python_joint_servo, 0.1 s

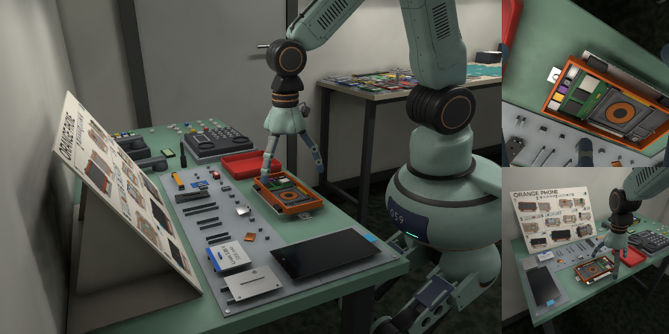R joints 9 2 120 2 46 -100, 367 -60 53, 1 -1 -100, 0 100 -1, 142, tips 0 -82 146, 71 41 146, -71 41 147. Torso joints 119. Base. Camera 739 673 394, -33 -86 -38, -92 38 -4
arm.servo_j([0.159, 0.030, 2.089, 0.037, 0.800, -1.753])
arm.gripper.move(0.142)
arm.move_thumb(0.000, -0.082, 0.146)
arm.move_index(0.071, 0.041, 0.146)
arm.move_middle(-0.071, 0.041, 0.147)
torso.move(0.119)
base.move(0.000, 0.000, 0.000)

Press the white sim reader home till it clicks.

arm.servo_j([0.153, 0.025, 2.095, 0.036, 0.812, -1.752])
